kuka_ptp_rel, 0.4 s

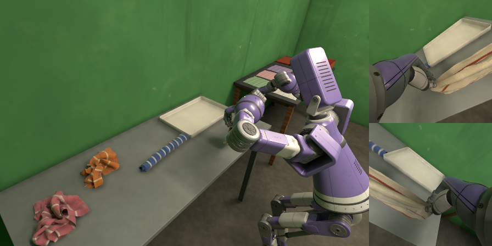R joints 111 53 -53 132 69 -105 67, 455 -166 1051, -1 0 -100, 100 1 -1, 0, tips 14 35 125, 21 49 125, 6 50 126, -13 47 121. L joints 148 53 -95 132 77 -85 79, 454 136 1052, 0 0 -100, -100 0 0, 0, tips 17 -38 125, 21 -51 126, 8 -50 127, -13 -47 121. Torso joints 369. Base. Camera 20 1061 1702, 53 -64 -56, -75 -66 5

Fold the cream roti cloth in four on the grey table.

R: PTP_REL {A1 -0.32, A2 0.08, A3 -0.08, A4 0.15, A5 -0.28, A6 0.17, A7 0.04}
L: PTP_REL {A1 -0.37, A2 0.06, A3 -0.19, A4 0.24, A5 -0.51, A6 0.16, A7 0.24}
